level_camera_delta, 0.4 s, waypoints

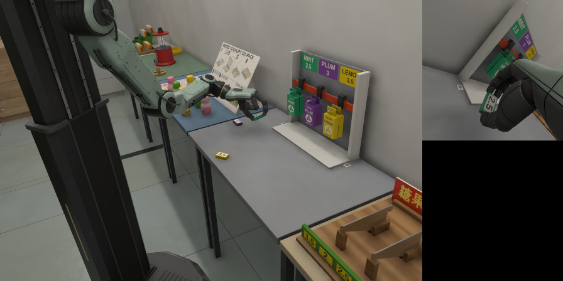R 148 634 1351, 46 87 -19, 83 -50 -25, 42, tips 19 23 149, 31 84 150, 9 84 150, -13 49 70. Base. Camera 715, -5 48 87, 100 10 0

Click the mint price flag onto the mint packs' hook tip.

R527474485473469459485t503532492i498485496m499485495r500503497 B500500500
